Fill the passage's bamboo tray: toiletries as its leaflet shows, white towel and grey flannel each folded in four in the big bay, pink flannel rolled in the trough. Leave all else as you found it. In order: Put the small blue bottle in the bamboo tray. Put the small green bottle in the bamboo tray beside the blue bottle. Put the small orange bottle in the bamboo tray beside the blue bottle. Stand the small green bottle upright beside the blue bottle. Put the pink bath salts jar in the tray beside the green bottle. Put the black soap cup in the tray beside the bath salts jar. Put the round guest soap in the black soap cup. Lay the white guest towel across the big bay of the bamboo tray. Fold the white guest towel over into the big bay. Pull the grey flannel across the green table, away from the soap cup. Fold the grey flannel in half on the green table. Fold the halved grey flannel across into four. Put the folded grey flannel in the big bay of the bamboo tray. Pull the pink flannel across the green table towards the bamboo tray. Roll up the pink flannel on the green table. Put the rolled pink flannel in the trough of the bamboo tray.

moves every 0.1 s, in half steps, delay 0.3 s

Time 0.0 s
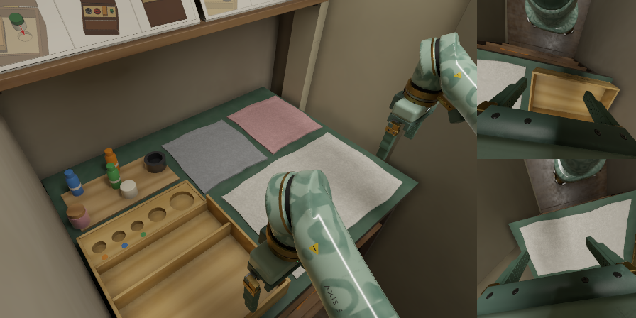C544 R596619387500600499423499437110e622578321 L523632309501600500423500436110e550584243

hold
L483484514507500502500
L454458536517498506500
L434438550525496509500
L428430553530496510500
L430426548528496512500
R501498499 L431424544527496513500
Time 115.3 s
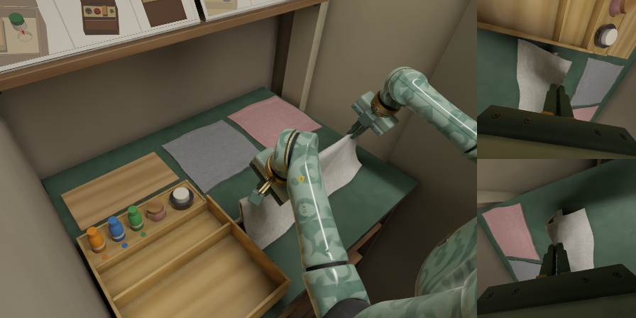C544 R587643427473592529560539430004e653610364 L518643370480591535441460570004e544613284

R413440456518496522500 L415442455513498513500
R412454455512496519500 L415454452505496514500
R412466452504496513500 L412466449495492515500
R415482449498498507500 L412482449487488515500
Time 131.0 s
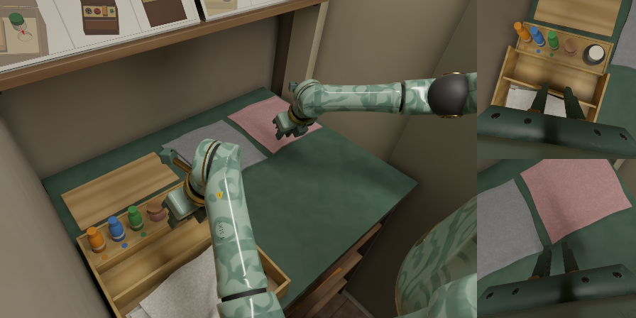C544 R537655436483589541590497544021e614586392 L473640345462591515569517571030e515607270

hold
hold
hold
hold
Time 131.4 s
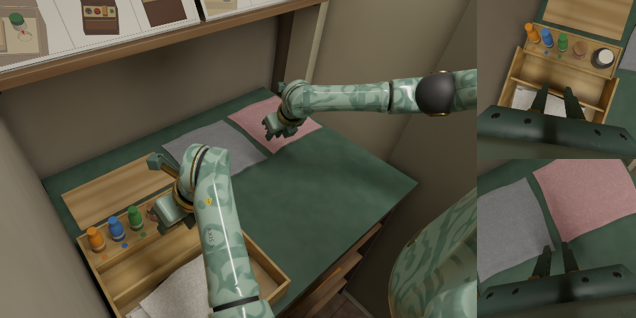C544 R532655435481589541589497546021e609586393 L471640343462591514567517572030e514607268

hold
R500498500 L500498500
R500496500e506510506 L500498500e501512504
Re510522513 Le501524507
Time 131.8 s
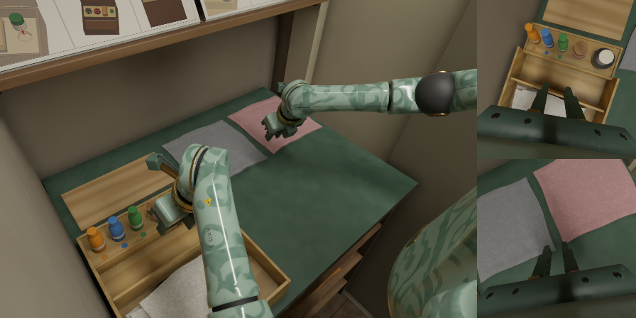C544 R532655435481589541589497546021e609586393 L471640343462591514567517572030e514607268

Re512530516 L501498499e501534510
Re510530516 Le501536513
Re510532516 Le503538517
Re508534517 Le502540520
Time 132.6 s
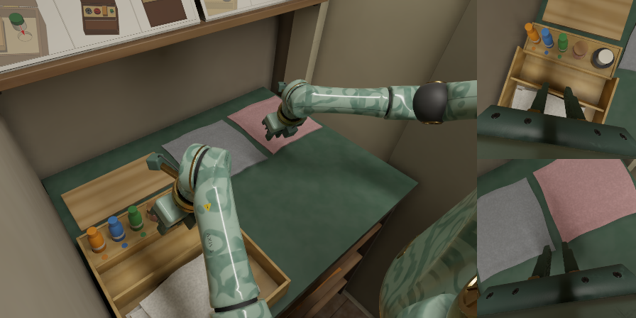C544 R532654435481589541589498546021e613595397 L471640343462591515567517572030e514618272

hold
hold
R501500499
hold
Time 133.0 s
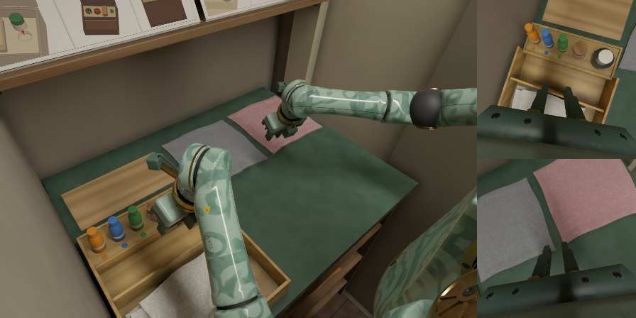C544 R532654435481589541589498546021e614600399 L471640343462591514567517572030e515624275

R500500500
R497500497501500501540
R466506477506494506540
R433514454511486509540
R413518439514482512538
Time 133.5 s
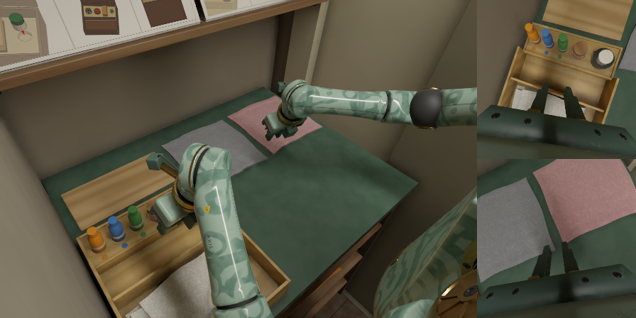C544 R532655435481589541589497546021e614600399 L471640343462591514567517572030e515623275

R411520439515482513500
R416526448515482513500
R423532458513484510500
R441544482507490507500
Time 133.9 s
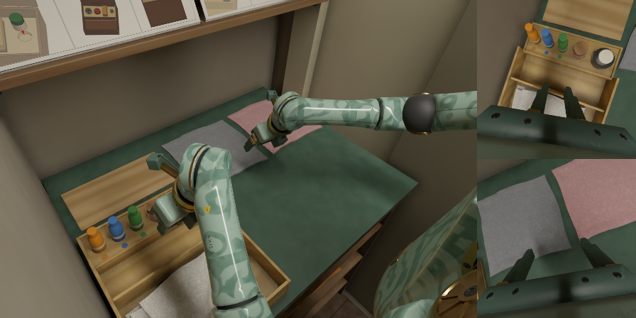C544 R521657427473585545585499553100e607601395 L471640343462591514567517572030e515623275

R462550506
R483536514e466494477
hold
hold
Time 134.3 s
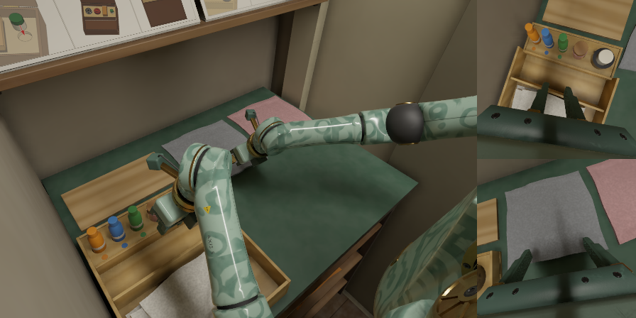C544 R505664419463579548579500561100e595601385 L471640343462591514567517572030e515623275

hold
R499500499
R496512496
R492524491
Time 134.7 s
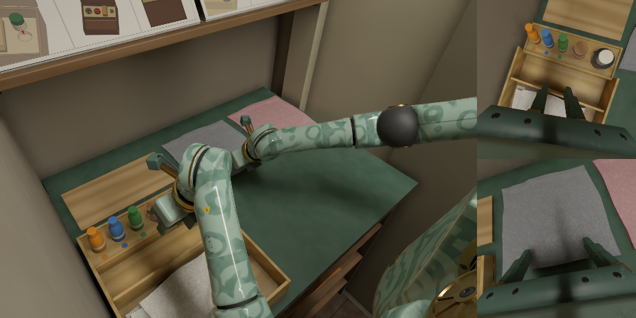C544 R503669421462579548579500561100e590600382 L471640343462591514567517572030e515624276

R493522493
R496512496
R500506500
R501506499
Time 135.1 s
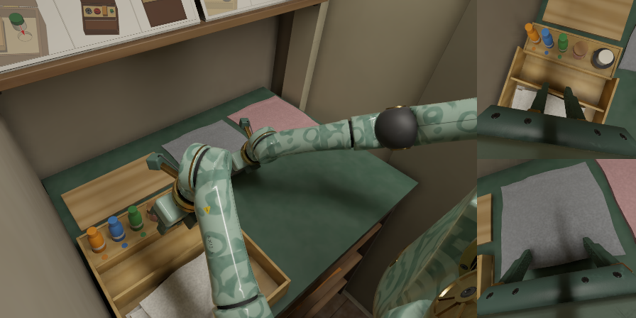C544 R502672420462579548579500561100e588600379 L471640343462591514567517572030e515624276

hold
hold
R504506499
R527506485500498500500
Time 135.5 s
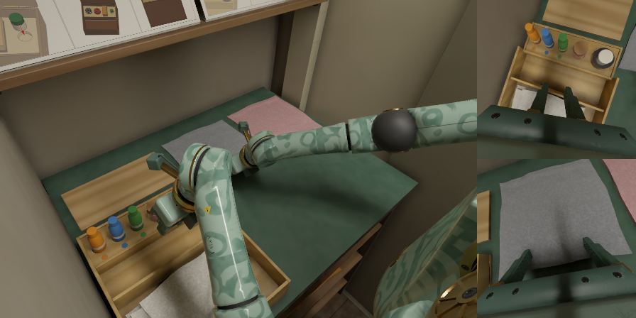C544 R501673420462579549579500561100e586599377 L471640343462591514567517572030e515624276

R556504471
R578504463499496499500
R583506462500496497500
R577506459500496497500
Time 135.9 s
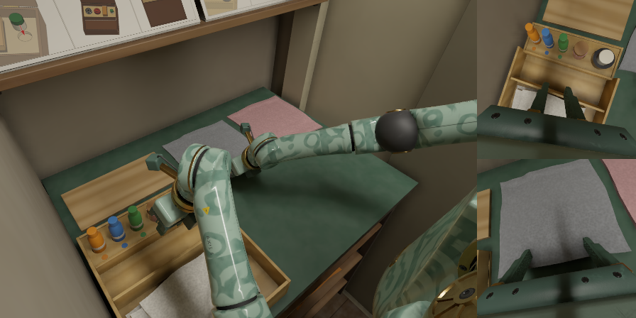C544 R504673418461578549578500562100e589601379 L470640342462591514567517572030e515624276

R574506456 L500500500
R573508452499498499500
R572508447
R569508442
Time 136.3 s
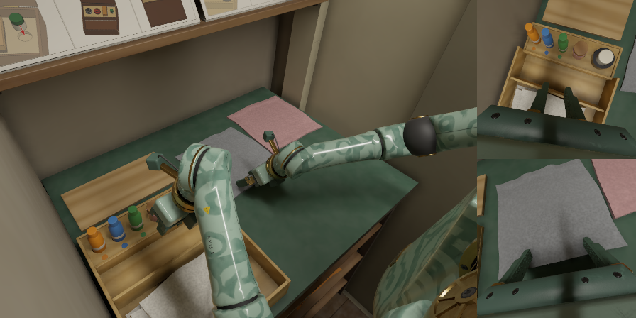C544 R519673410460578548577500564100e609610387 L471640343462591514567517572030e515624276

R566508439
R562508437
R562508435
R561508433
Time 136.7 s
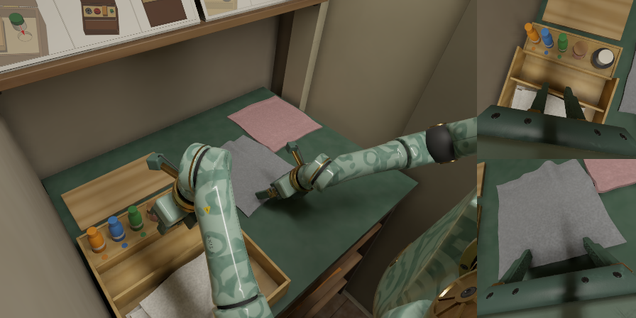C544 R533673399459578548576500565100e624615388 L471640343462591514567517572030e515624276

R562508432
R561508430
R559508435
R540508455
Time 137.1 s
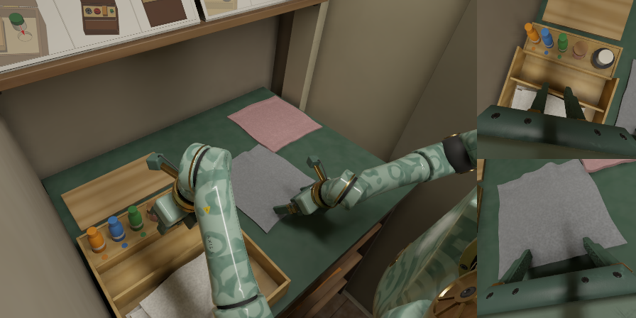C544 R545673387459578548576500565100e634620384 L471640343462591514567517572030e515624276

R520508478
hold
hold
R513478504481500477460 L531510518507478487515
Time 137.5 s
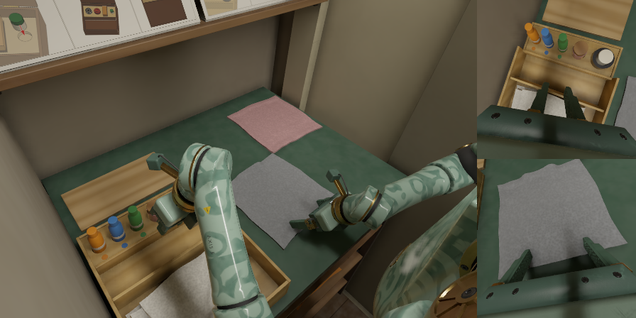C544 R553673377459578548576500565100e642623380 L471640343462591514567517572030e515624276

R518452516464504463490 L559522538515456475500
R512450527461522477490 L573528549516448468500
R507472533468544495483 L571530551516448468500
R504486535474558502500 L571528548518446469500
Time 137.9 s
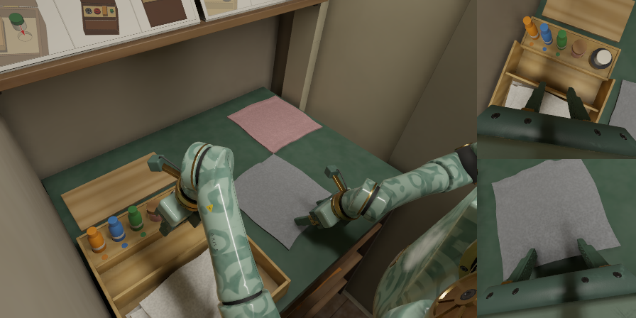C544 R555670378467585541577498564064e642623380 L475642345466593514560510579045e517625278

R502490537477560505500 L571526548519446468500
R502494540476560507500 L570526549519448468500e548496529
R501494541476560507500 L571526551518448469500e524498510
R501494541477560505500 L571526551518448469500e503502494
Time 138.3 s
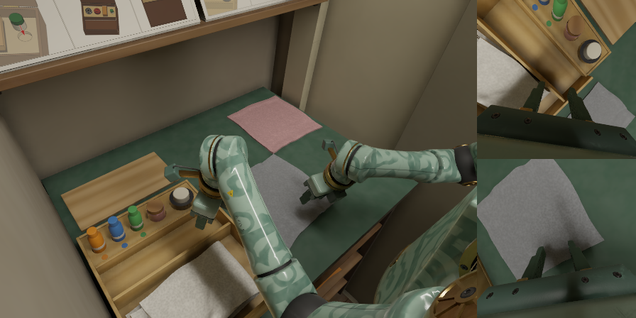C544 R556665385482594528593507536045e638623379 L490648356483597516524489596045e532625291

R499492540479558507500 L568526551519448468500e500504492
R499492540477558508500 L567526549518448466500e503506492
R501492541477560508500e482496504 L568526551518450466500e504506490
R499494540479558507500 L560532545510454470500e504502496
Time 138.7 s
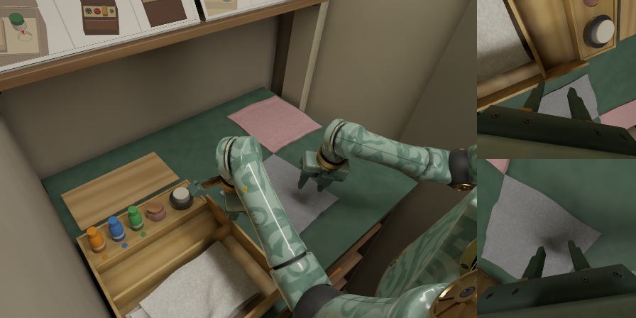C544 R556664393488598518599514491045e634624376 L504654367497597525482475595045e538625294

R498494538477558505500 L549540539499458473500e497496508
R497502534476556507500 L529554525476472478500e480478539
R498514530474550505500 L511564509456486484500
R500540520475530500500 L501542501466498491500
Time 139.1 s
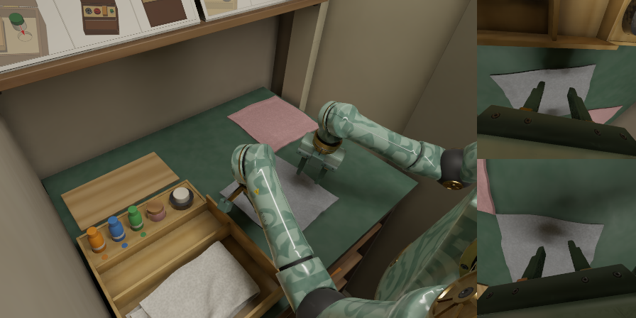C544 R556662402488599506584513448045e630624376 L518660377508594534444476579045e539626293

R501558510476510498500 L501512499487500496500
R501542501484502498500
hold
L499500499
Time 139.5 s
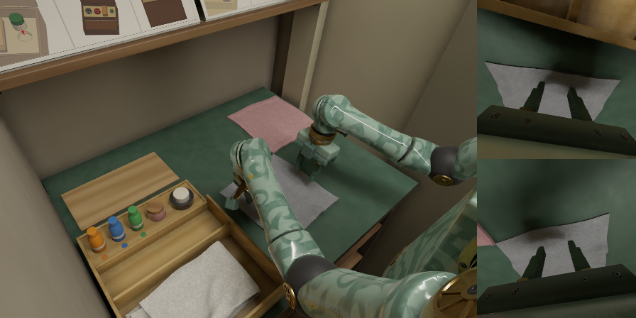C544 R555668407487599491565501424045e626623377 L521671379516598514435500576045e535620303

hold
hold
hold
L500498500
hold
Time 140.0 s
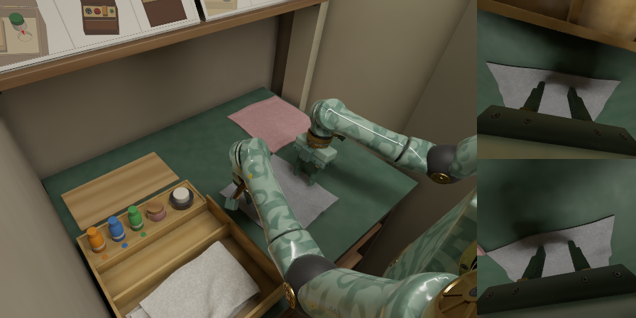C544 R555672407487598486565498424045e624622378 L520670379516598514435500576045e535619303

L500498500
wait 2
R496504507 L501506499
R488512520 L506518500
R487514521 L506522500
R493510510 L503514500
R499506501 L503506500
L503504500
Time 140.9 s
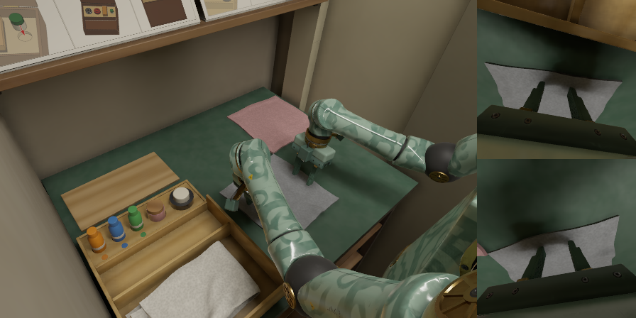C544 R554673409488598486565498424045e623621379 L521672379516598514435500576045e535619303

R500506500 L503504500
hold
hold
hold
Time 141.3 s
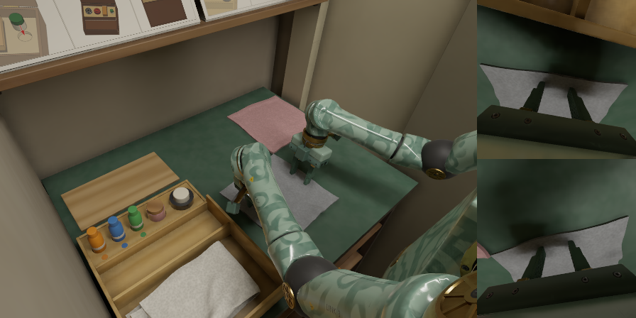C544 R553674411487598487565498424045e621620380 L521674379516598514435500576045e535619303

L500504500
hold
hold
L501506501
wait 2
R499506499500500500490 L503506500500500500490
R499506499500500500490 L503506500500500500490
R501506499500500500490 L500506500500500500490
R501506499500500500490 L500506500500500500490
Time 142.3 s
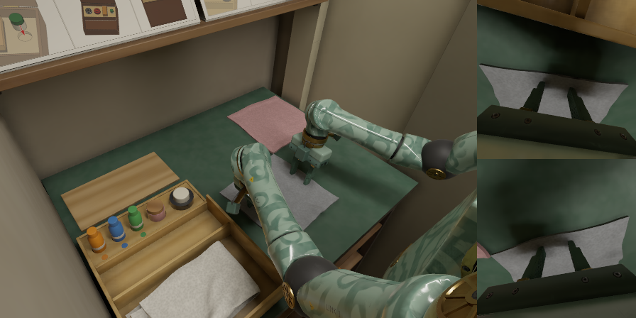C544 R553674411487598487565498424044e621620380 L521674379516598514435500576045e535619303

R501506499499500499490 L500506500500500500490
R501506499497500500490 L500506500500500500490
R501506499497500500492 L500506500500500500491
R501506499500500500492 L500506500500500500491
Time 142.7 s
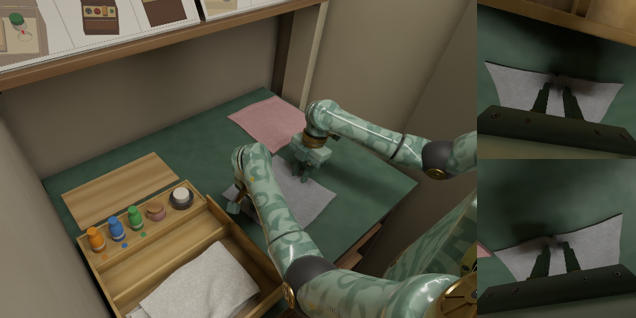C544 R553674411487598487565499424025e621620380 L521674379516598514435500576026e535619303

L500506500500500500495
hold
hold
R499472501508500509500 L493472507508500509500
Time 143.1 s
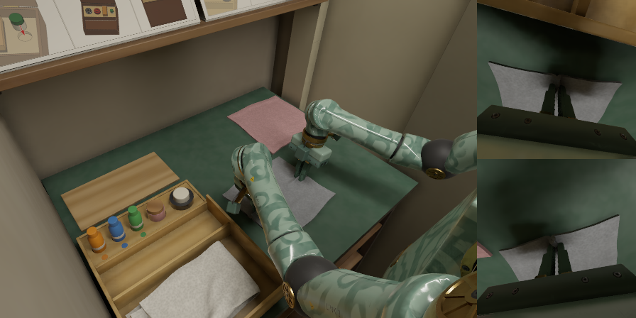C544 R553674411487598487565498424007e621620380 L521674379516598514435500576007e535619303

R496436504520500517500 L484436515520500517500
R493412510525500523495 L481412521524500522490
R490412513525500523500 L480412522524500522500
R480418525526500525500 L471418533526500525500
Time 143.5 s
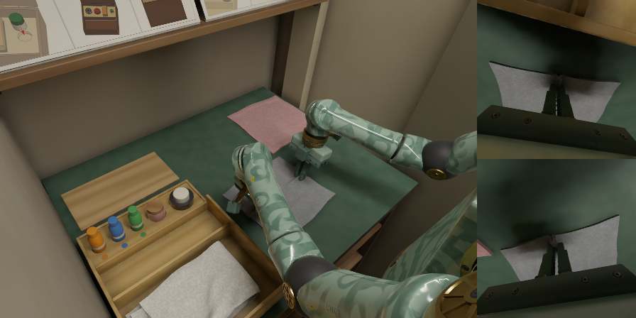C544 R553673411485598489565501424006e623621379 L521673380514598515435497576004e535620303

R470424538529500525500 L464424543528498526500
R462434545529500525500e498496507 L461434546529498525500
R465452542524500522500 L464452543526500522500
R486494517508500509500 L486494517510502507500
